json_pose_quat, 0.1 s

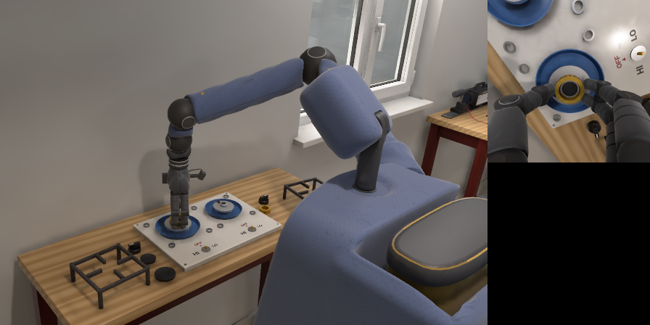R 751 -67 45, 1 1 -100, -88 48 -1, 48, tips 0 -36 177, 15 35 178, -15 34 178. Base. Camera -396 716 871, 67 -62 -41, -66 -75 6
{"arm": {"position": [0.751, -0.067, 0.045], "rotation": [0.006, -0.510, 0.860, 0.000], "gripper": 0.048, "thumb": [0.000, -0.036, 0.177], "index": [0.015, 0.035, 0.178], "middle": [-0.015, 0.034, 0.178]}, "base": [0.000, 0.000, 0.000]}

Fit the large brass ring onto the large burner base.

{"arm": {"position": [0.751, -0.067, 0.046], "gripper": 0.062, "thumb": [0.000, -0.044, 0.177], "index": [0.015, 0.044, 0.178], "middle": [-0.015, 0.043, 0.178]}}
